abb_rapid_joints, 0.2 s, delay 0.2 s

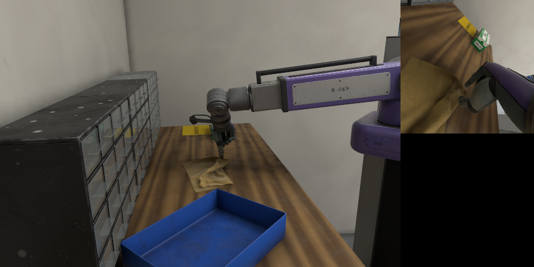R joints 54 84 67 -36 -89 90, 276 -503 49, -5 9 -99, -80 -59 -2, 11, tips 15 27 122, 15 69 123, 7 36 86, -9 31 79, -18 32 70. Torso joints 673. Camera 1093 163 423, -70 -66 -28, -68 73 -3
MoveAbsJ [54.4,83.6,66.9,-36.2,-88.9,89.6], vmax, fine, tool0;
g_MoveTo 11.1;
Set_thumb [15.4,26.5,122.3];
Set_index [15.1,68.9,123.0];
Set_middle [6.6,36.2,86.5];
Set_ring [-9.2,31.0,78.8];
Set_little [-17.9,32.3,69.8];
Set_torso [672.9];

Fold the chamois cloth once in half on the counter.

MoveAbsJ [53.3,82.7,54.7,-39.5,-83.2,75.8], vmax, fine, tool0;
g_MoveTo 11.0;
Set_thumb [15.2,26.4,122.6];
Set_index [15.0,69.4,123.1];
Set_middle [6.5,36.3,85.7];
Set_ring [-9.1,30.9,77.3];
Set_little [-17.8,32.6,70.5];
